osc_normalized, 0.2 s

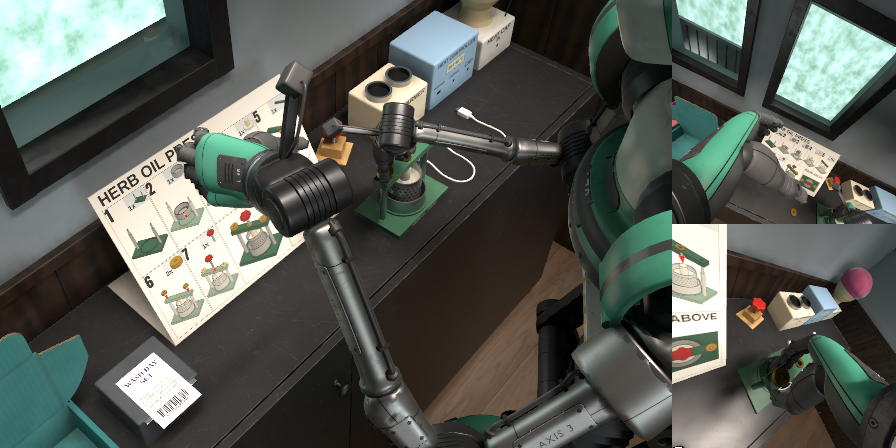R 377 -325 144, 0 0 -100, 9 -100 -1, 41, tips 14 19 124, 24 74 125, 7 76 125, -10 40 63, -21 40 56. L 495 66 544, 1 -84 -55, -100 -5 6, 96, tips 15 12 123, 21 -106 124, 4 -106 125, -13 -107 122, -28 -104 102. Base. Camera 275 697 1150, 12 -65 -75, -98 -19 0

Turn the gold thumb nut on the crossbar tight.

[0.001, -0.004, -0.001, 0.000, 0.000, 0.281, 0.15, 0.007, -0.004, 0.006, -0.003, 0.006, 0.003, 0.000, 0.000, 0.000, 0.000, 0.000, 0.000, -0.002, 0.000, 0.009, 0.000, 0.000, 0.000, 0.000, 0.000, 0.000, -1.00, 0.000, 0.000, 0.000, 0.000, 0.000, 0.000, 0.000, 0.000, 0.000, 0.000, 0.000, 0.000, 0.000, 0.000, 0.000, 0.000, 0.000, 0.000]
